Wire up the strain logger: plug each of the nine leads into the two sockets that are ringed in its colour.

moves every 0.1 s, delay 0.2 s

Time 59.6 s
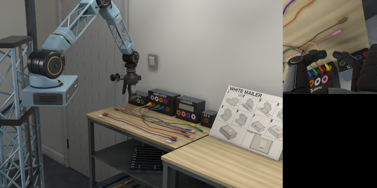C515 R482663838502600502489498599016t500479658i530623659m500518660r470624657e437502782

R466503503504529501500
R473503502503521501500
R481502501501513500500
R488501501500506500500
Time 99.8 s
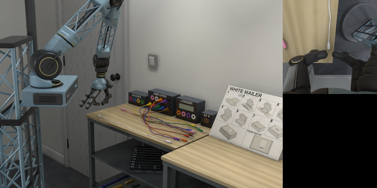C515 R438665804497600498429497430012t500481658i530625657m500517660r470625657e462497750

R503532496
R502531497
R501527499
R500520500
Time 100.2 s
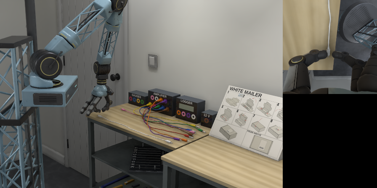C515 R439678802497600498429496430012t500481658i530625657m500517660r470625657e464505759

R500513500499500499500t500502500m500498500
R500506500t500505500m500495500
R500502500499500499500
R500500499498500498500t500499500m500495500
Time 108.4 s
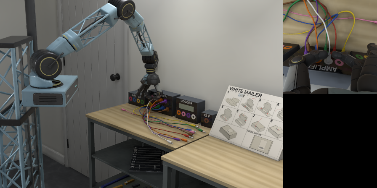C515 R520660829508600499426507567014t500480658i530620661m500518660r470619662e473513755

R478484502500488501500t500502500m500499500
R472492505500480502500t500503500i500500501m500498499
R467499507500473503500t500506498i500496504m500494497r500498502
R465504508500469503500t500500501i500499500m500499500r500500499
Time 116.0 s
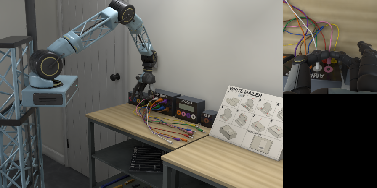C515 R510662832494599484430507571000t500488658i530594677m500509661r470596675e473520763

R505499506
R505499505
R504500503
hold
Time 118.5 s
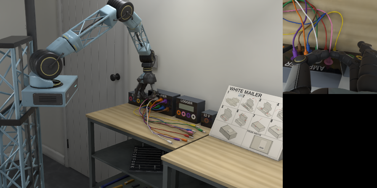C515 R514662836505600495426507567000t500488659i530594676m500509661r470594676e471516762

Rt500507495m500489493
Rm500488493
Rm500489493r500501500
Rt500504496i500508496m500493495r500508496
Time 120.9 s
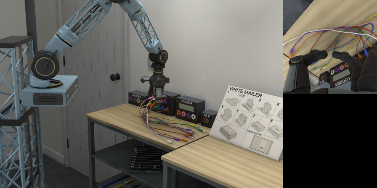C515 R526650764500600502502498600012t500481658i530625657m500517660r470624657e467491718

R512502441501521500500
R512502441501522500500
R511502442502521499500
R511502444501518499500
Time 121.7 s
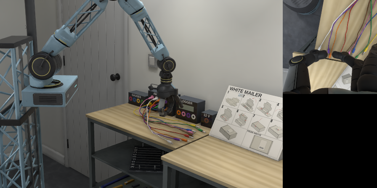C515 R536652716504600506556493583012t500481658i530625657m500517660r470624657e467489695

R501500495
R500500499
hold
hold
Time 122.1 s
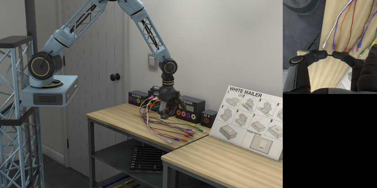C515 R537652711504600506557493582012t500481658i530625657m500517660r470624657e467490693

R500509499500505500500
R500520497500510500500
R500531495500515500500
R499537493500518500500
R499540493500520500500
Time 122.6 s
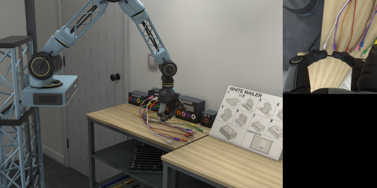C515 R537657710504600506565493576012t500481658i530625657m500517660r470624657e471494694

R500541493499519500500
R500538496499513499500
R499533498500506499500
R499525499500502499500
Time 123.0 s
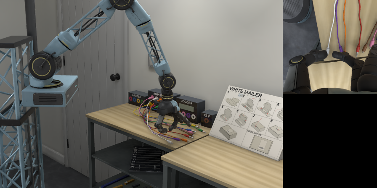C515 R537674707505600504583493555012t500481658i530625657m500517660r470624657e481504699

R499517499t500501500m500498500
R500508501501500500500t500504500m500495500
R500502500502500501500m500495500
R500500499502500501500t500504500m500495500
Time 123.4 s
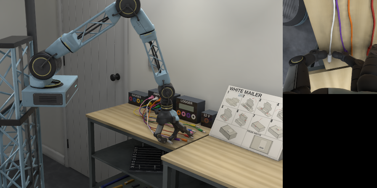C515 R536684707506600504585493552011t500481658i530625657m500516660r470624657e485510698

R500500500502500501500t500504500m500495500
R500500500502500500500t500504500m500499500
R501500500503500500500t500501499m500497498
Rt500505496i500497503m500489493r500495504
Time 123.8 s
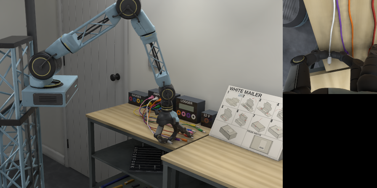C515 R536684707505600507585493552002t500486658i530625657m500511661r470624657e485510694

Rt500509493i500493506m500481487r500493506
Rt500512492i500491508m500479486r500492506
Rt500510494i500492506m500482489r500492506
Rt500509495i500492506m500484491r500492506
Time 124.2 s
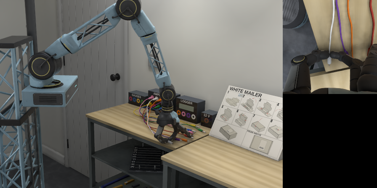C515 R537684707505599509585491552000t500487656i530620661m500508659r470619661e485511692

R500494499t500506497i500492506m500489494r500492505
R499485500m500490495r500492505
R499475501500497500500t500506497r500492505
R498470504500493501500r500492505
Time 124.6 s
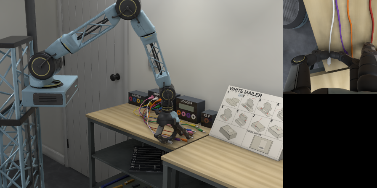C515 R537683707505599509585491552000t500487657i530608670m500508659r470610668e483509692

R499472508499484501500m500489494r500492505
R500480514498474501500t500507496m500488493r500492504
R503487522498468501500t500509495m500486491
R507490528498465501500t500510494m500484489
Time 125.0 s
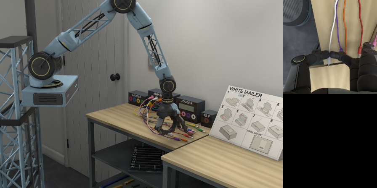C515 R536671709503600509575492566000t500487657i530608671m500508660r470600674e478502692

R511491532498465501500t500512493m500481488r500497501
R513493535497465501500t500513492m500479486
R515494538497466500500t500514491m500477484
R517495540498466500500t500515491
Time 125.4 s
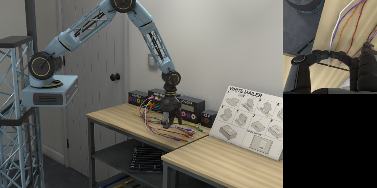C515 R539667721498600505533496594000t500487657i530608671m500508660r470595676e480503695

R517496539498466499500
R518498538498466499500
R519498538499466498500
R519498538499466498500e510515516
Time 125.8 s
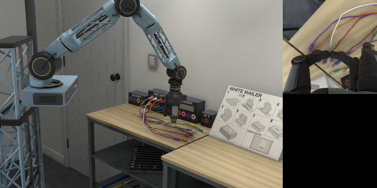C515 R546665737497600500483500598000t500488658i530608671m500508660r470594676e484509702

R521498538499468498500
R524499540499470498500
R527502539499477498500
R527509534500489499500
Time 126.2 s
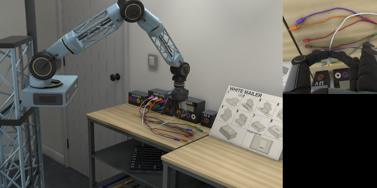C515 R555664754499600497438502579000t500488658i530608671m500508660r470594676e489516708

R522516527500497499500
R515522516
R510521510
R508518507
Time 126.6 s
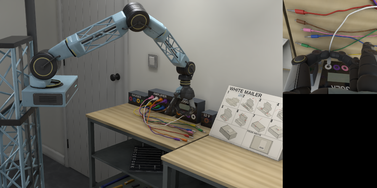C515 R566669767501600496426503568000t500488658i530608671m500508660r470594676e495528715

R506513505t500514491m500478485
R502507503t500510494i500499501m500483489r500498501
R501502501t500507496i500498501m500488493r500497502
Ri500499500r500498501
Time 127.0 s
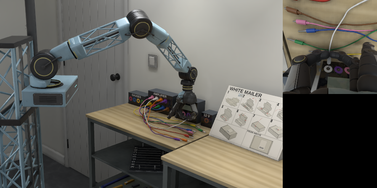C515 R569676770501600496427504568000t500488658i530608671m500508660r470594676e497534718

Rr500501500
Ri500498501
Ri500495503
hold
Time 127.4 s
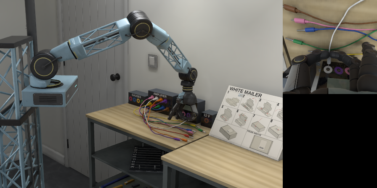C515 R569676770501600496427504568000t500487658i530606671m500508660r470593677e497534718

hold
R503500502501500500500
R505500504
R506500504
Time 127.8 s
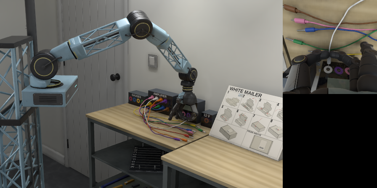C515 R569676770502600496427504568000t500487658i530601674m500508660r470594677e497534718

R505500505
R505499505
R505499505
hold
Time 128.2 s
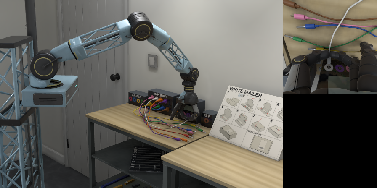C515 R572676772502600497427503568000t500487658i530601674m500508660r470594677e498536719

R502499502t500508495m500487492r500500499
Rt500510494m500484490
Rt500511493m500482488
R501498502501499499500t500512492m500481487r500501500
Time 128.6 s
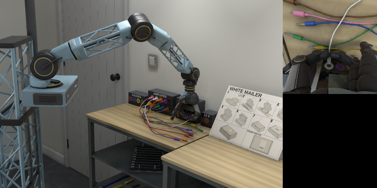C515 R572676773501600497427503568000t500487658i530601674m500508660r470594677e498537719

R502496505503498497500t500511493m500482488
R504493507504498496500t500510494m500483490
R507493510t500509495m500485491
R510495511
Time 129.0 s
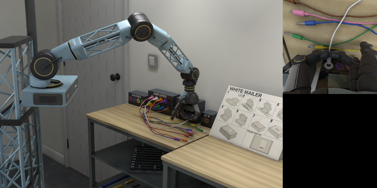C515 R573675774504600499426503567000t500487658i530601674m500508660r470595676e498535718

R512496514m500486492
R512496513t500508495m500487492
R514495515
R514495516501500499500
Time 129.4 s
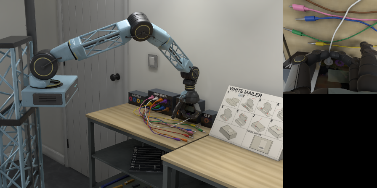C515 R574675775504600500425503566000t500487659i530601674m500508661r470595676e498537719

R509496511
R504497507m500488493
R500498503
R498499500t500507495
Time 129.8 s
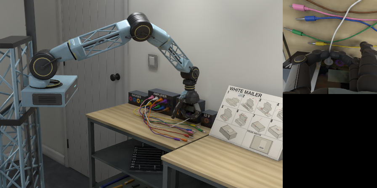C515 R574675775505600501425503566000t500487659i530601674m500509661r470595676e498536718

R498499499
hold
R499499498
hold
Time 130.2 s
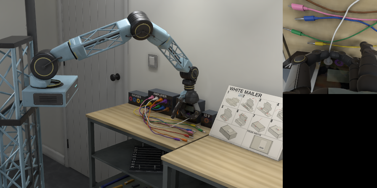C515 R574674775505600501425503566000t500487659i530601674m500508661r470594676e498535718

hold
R499500498t500504496i500506496m500494495r500508496
R500500499t500497498i500513492m500503497r500519490
Rt500493500i500521485m500510499r500523486
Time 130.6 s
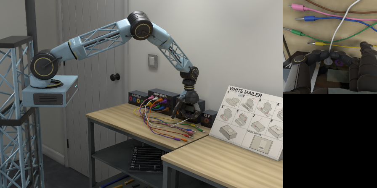C515 R574674775505600501425503566000t500487659i530601674m500508661r470595676e498535718

R499497500t500492500i500517487m500511500r500520486
R498489499t500494500i500511491r500514489
R496480497500501500500i500508493m500503501
R493474489500503500500t500499500i500505496
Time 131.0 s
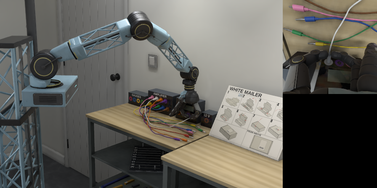C515 R573674775505600501425503566013t500481658i530618663m500517660r470619662e497534717

R488475479500507501500t500502500i500503497m500498500
R485483466501516502500t500503500i500500499m500498499
R482492456501524503500t500506498i500498502m500494497r500497502
R480498450501528503500t500501500i500501499m500498499r500499500
